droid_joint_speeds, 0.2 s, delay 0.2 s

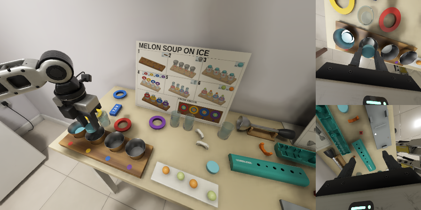R joints 101 92 -88 130 -82 100 -36, 293 -362 162, 0 0 -100, -96 27 0, 79. L joints 73 73 -72 124 87 -94 46, 351 289 104, 0 0 -100, -9 -100 0, 36. Torso joints 381. Base. Head 10 42. Camera 122 15 441, 73 13 -67, 17 -98 0

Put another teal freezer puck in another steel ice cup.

[0.00, 0.00, 0.00, 0.00, 0.00, 0.00, 0.00, 0.28, -0.20, 0.00, -0.11, -0.01, -0.22, 0.22, -0.02, 0.70, 0.000, 0.000, 0.000, 0.00, 0.00, 0.00]
